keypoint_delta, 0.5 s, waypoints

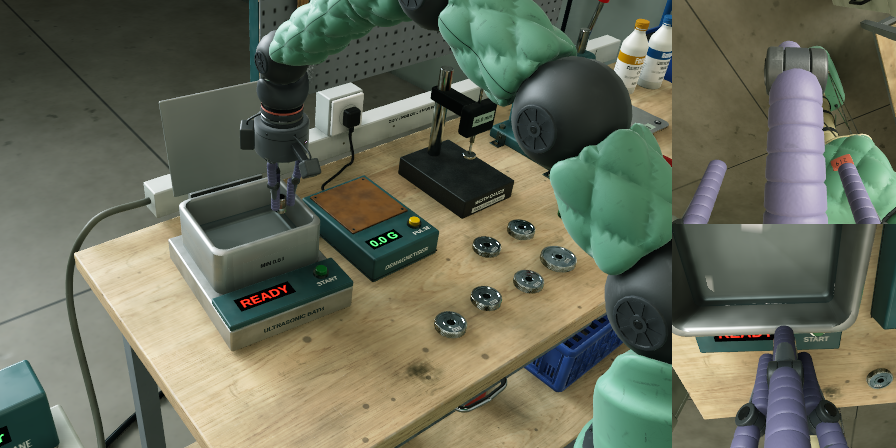R -52 672 957, 0 100 0, 47 0 88, 18. L -27 412 38, 0 100 0, -60 0 80, 102. Camera 874, 3 60 80, 100 -5 0

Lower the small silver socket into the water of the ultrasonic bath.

R449574537509501516493501485 L499500501500500499501500499
